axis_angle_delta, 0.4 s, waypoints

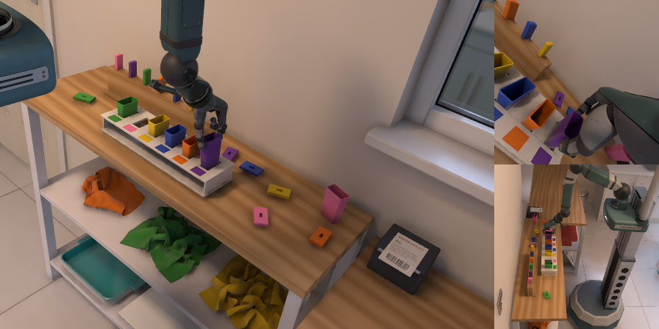R 530 -68 127, 0 -13 -99, 100 1 0, 33, tips 15 13 125, 15 77 126, 6 44 65. Camera -194 -680 737, 67 46 -58, 64 -75 15

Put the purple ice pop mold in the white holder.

position: -0.2 -0.9 -2.9; rotation: -0.63 -0.62 0.47 2.2; gripper: 1.8; thumb: 0.0 0.6 0.0; index: 0.0 -0.6 0.0; middle: 0.0 0.0 0.0
